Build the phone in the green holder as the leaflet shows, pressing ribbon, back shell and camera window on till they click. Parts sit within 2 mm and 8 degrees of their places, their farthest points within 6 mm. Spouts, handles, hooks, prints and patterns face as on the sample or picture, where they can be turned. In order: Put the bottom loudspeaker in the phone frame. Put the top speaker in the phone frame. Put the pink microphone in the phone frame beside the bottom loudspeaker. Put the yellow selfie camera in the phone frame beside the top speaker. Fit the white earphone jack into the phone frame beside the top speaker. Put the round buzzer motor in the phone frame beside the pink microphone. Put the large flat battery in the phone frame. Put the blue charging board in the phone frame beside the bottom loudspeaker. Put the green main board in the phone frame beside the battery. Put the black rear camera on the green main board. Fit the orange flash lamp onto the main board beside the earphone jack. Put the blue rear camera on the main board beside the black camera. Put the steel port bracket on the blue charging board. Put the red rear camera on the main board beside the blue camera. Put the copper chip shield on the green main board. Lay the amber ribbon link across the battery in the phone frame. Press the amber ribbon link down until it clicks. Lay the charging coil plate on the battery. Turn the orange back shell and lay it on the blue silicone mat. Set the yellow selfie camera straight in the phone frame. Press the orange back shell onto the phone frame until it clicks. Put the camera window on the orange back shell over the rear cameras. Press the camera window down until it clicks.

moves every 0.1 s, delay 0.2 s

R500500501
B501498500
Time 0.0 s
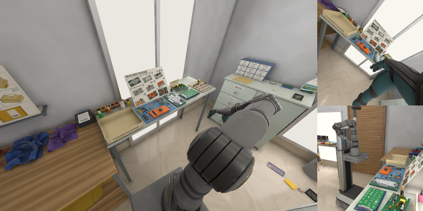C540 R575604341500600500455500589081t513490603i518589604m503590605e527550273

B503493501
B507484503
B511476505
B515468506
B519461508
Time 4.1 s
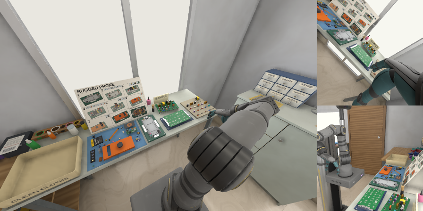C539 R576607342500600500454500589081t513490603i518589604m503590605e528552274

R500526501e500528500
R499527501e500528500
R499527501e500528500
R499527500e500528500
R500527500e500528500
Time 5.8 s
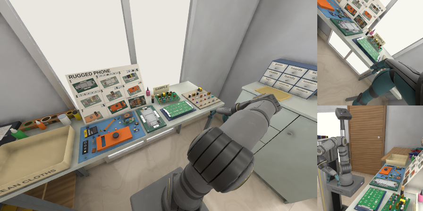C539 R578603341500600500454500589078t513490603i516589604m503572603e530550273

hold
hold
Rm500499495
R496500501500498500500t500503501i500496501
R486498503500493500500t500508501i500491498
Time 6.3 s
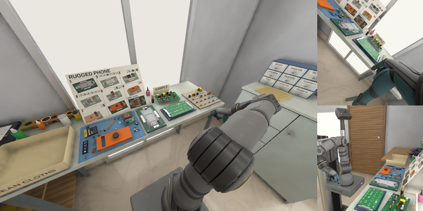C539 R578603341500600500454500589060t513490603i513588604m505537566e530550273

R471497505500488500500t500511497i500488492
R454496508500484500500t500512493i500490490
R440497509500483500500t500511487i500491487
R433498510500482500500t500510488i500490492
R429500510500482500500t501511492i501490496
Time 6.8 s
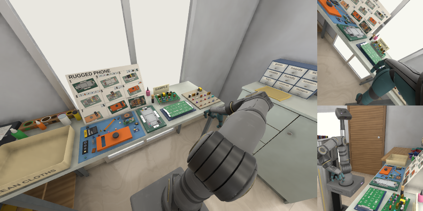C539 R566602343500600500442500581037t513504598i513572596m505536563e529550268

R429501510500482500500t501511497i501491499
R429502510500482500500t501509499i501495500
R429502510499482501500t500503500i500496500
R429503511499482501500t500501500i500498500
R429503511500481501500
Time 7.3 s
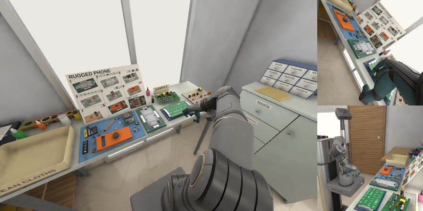C539 R539603347501600500424500565018t514518591i514560592m505536563e528551261

R429505511500481500500t500502500
R429505511500482500500t500502499i501497499
R429506510500482500500t500500499i500499500
R429507510500482501500t500503499i500497499
R429509510500482501500t500501500i499501500
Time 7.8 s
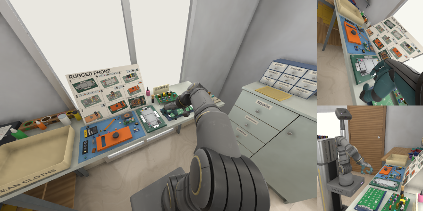C539 R511604351501600500410501544015t514519590i515557591m505536562e528551265

R430511511500482501500i500501500
R430513511500482501500
R431516510500482501500
R435519509500482501500
R445523508500482501500
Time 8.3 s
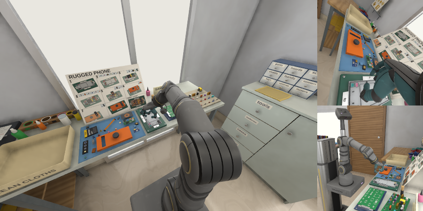C539 R483609354500600500402501521014t514520590i514558591m505536562e524550276

R457524506500482501500
R473521504501484501500
R486516503501488500500
hold
R498504501500496500500
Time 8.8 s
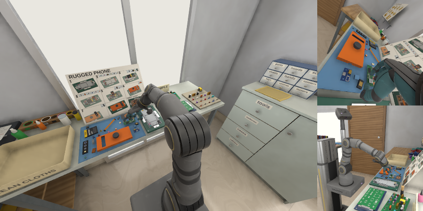C539 R468616356500600500400500500014t514520590i514558591m505536562e519552287

hold
hold
hold
hold
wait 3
R503506501
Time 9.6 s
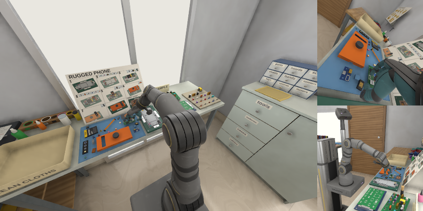C539 R467618356500600500400500495014t514520590i514558591m505536562e518553290

R506512502
R506516502
R504515501
R501512501
R500509500
hold
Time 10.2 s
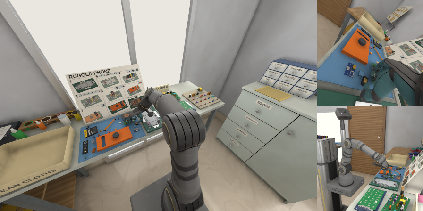C539 R468623357500600500400500495014t514520590i514558591m505536562e517553291

hold
hold
R501500501
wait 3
Rt500503500i500498500
Rt501505500i501496500
hold
Ri500496500
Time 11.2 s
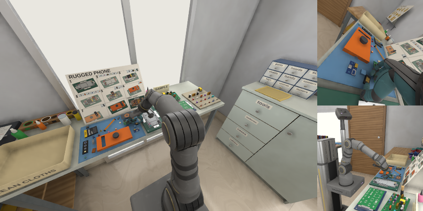C539 R468624357500600500400500495014t514521590i514558591m505536562e517553291

Rt500502500i500496500
Rt500499500i500499500
Rt500500499i500498499m500500498
Rt500501499i500497499m500500497
Rt500502499
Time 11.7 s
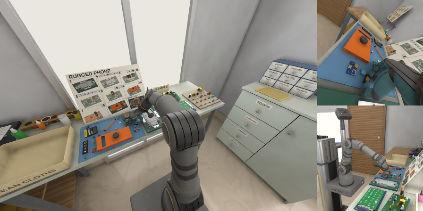C539 R468624357500600500400500495009t514523590i515554592m505536562e517553291

Rm500500498
Rm500500498
hold
Rm500501498
R500499500500502500500
R501496500500505500500
R505492501500510500500
R511488501500516500500
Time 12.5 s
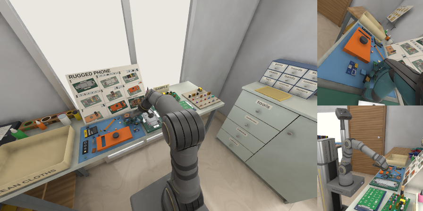C539 R468624357500600500400500495009t514524590i515554592m505537557e517553291

R518487501500521500500
R522488502500524500500
R525490502500525500500
R526492502500525500500
R527494502500525500500
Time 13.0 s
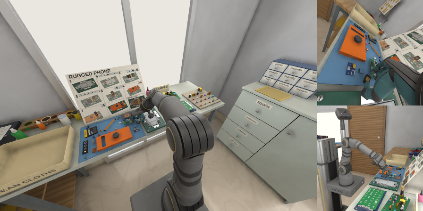C539 R473620357500600500402500519009t515524590i515554592m505537557e521551283

R527495501500525500500
R527497502500525500500
R527497502500525500500
R527498502500525500500
R527498502500525500500
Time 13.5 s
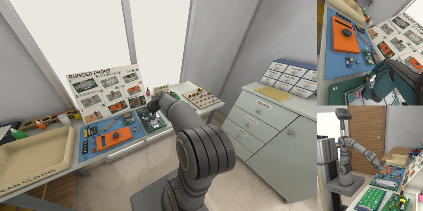C539 R484618358500600500414500551009t515524590i515554592m505537557e525550273

R527499502500526500500
R527500502500526499500
R527501502500526499500
R527502502500525499500
R524503502500523500500
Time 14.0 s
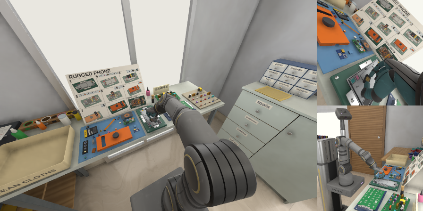C539 R493617358500600500434500575009t515524590i515554592m505537557e527550267

R519504502500520500500
R512504501500515500500
hold
hold
R501500501
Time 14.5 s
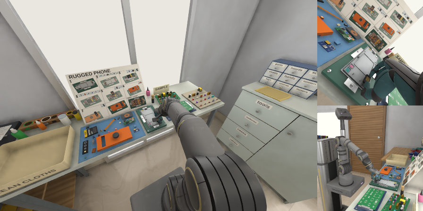C539 R502619359500600500460500592009t515524590i515554592m505537557e526551261

R501500501500501500500
hold
hold
hold
hold
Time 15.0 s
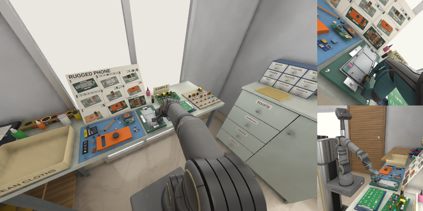C539 R502619359500600500462500593009t515524590i515554592m505537557e526551261

hold
R501501501500498500500
R501502500500496500500
R501503500
R501504500
R500504501
R500504501
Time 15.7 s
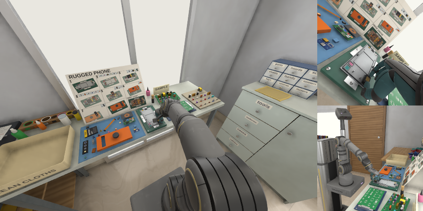C539 R503619359500600500460500591009t515524590i515554592m505537557e526551262

hold
hold
hold
hold
Rt499501500i500498499
Rt500500499i500499500
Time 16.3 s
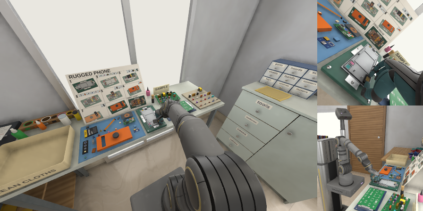C539 R503621359500600500459500591009t515524590i515554592m505537557e526551262

Rt500499500i500501500
Rt500498500i500502500
Rt500497500i500503500
Rt500499500m500500502
Rm500499504
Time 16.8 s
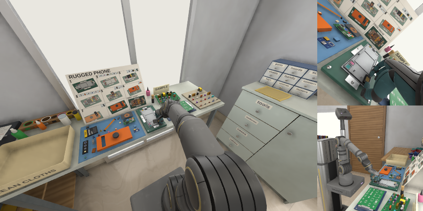C539 R503621359500600500459500591012t514522590i515556592m505537557e526551262

hold
Rm500500503
Rm500500502
hold
hold
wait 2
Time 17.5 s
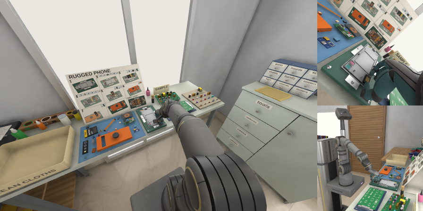C539 R503621359500600500459500591012t514522590i515557592m505536562e526551262

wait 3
Rt500505500i500495499
hold
Ri500495500
Rt500499500i500499500
Rt500501499i500498499m500500499
Rm500500498
Rt501502499i501497499m500500497
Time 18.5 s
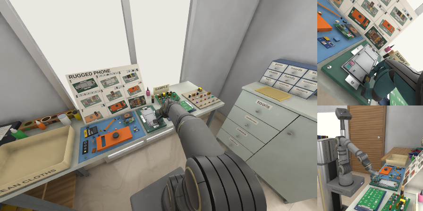C539 R503621359500600500459500591009t514524591i515554592m505536562e526551262

hold
Rm500500498
Rt500503499i500497499m500500498
hold
hold
R501500501
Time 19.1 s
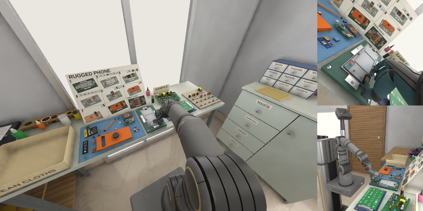C539 R503621359500600500459500591009t515523591i515553592m505536558e526551262

hold
hold
R500501501
hold
hold
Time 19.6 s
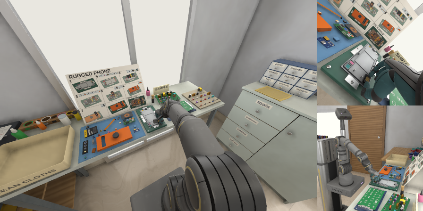C539 R503621359500600500459500591009t515523591i515554592m505536558e526551262

hold
Rt500501499i500499499
Rt500499500i500499500
Ri500501500
Rt500498500i500502500
Rt500497500i500503500
Rt500498500i500503500m500500501
Rt499500500m500500503
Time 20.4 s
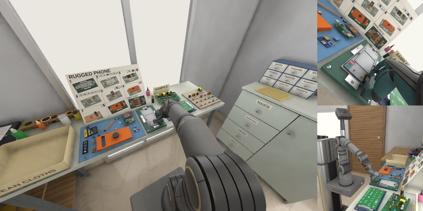C539 R503621359500600500459500591011t515522591i515555592m505536558e526551262

Rt500501500m500500504
hold
hold
R497496501500501500500m500500501
R492493502500503500500
R480490504500506500500
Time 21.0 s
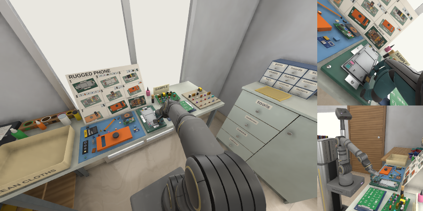C539 R503621359500600500459500591013t514521591i515557592m505536561e526551262

R466489506500509500500
R449489509500511500500
R436491510500512500500
R427494511500513500500
R423497511500513500500
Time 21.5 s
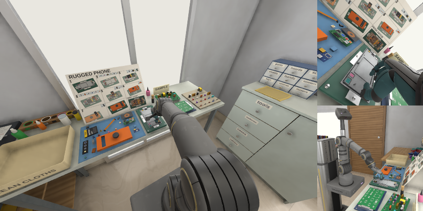C539 R494618360500600500467500594013t514521591i515557592m505536562e524551263

R422499512500513501500
R421500512501513501500
R422502512501513501500
R425505512501513501500
R434508510501514501500
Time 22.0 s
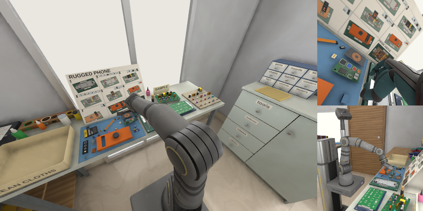C539 R465616364501600499483501598013t514521591i515557592m505536562e519551279

R447511509501513501500e470524547
R463512506501512501500
R478511504501509501500
R490507502501506500500
hold
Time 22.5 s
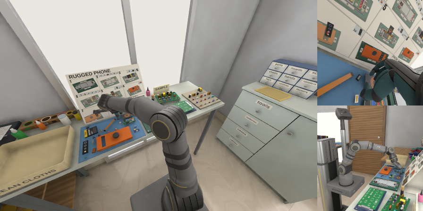C539 R441619367501600499500501600013t514521591i515557592m505536562e509559301

hold
R501500500
hold
hold
hold
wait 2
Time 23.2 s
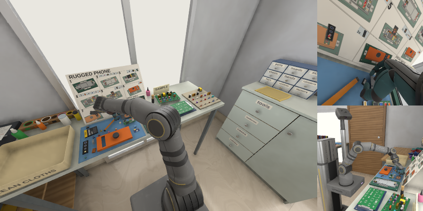C539 R438621368501600500505500600013t514521591i515557592m505536562e506561303

hold
hold
hold
R501499501
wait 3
R501504500500501501500t500502500i500498500
R501509500500502501500t500503499i500497499
R501511500t500502500i500498500
R500509500t500502499i500498499
Rt500500501i500501500
hold
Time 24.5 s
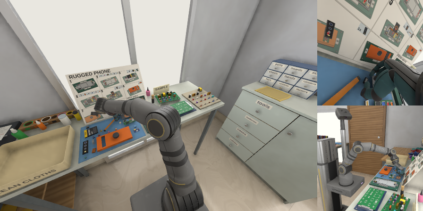C539 R438624368500600500507500600009t515524590i515555592m505536562e506561304

Rt500499500i500501500
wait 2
Rt500505500i500495500
hold
Rt500504500
Rt500502500i500495500
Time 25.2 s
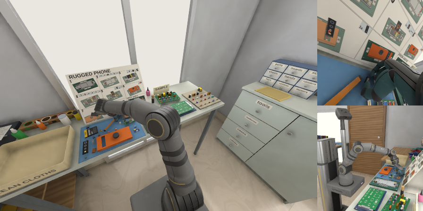C539 R438625368500600500507500600005t514526590i515553592m505536562e506561304

Rt500497500i500499500
Rt500499499i500498499m500500499
Rm500500498
Rt500502499i500498499m500500497
hold
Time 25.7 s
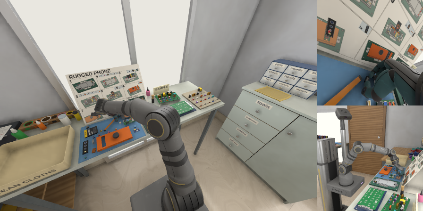C539 R438625368500600500507500600005t514526590i515550591m505536561e506561304

Ri500498499m500500498
Rm500501498
hold
hold
R501497501500497500500
R502494502500493500500
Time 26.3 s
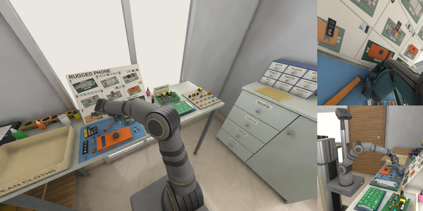C539 R438625368500600500507500600005t514526590i515550591m505537558e506561304

R506490503500487500500
R511487505500481500500
R515487507500476500500
R518488509500474500500
R519490509500473500500
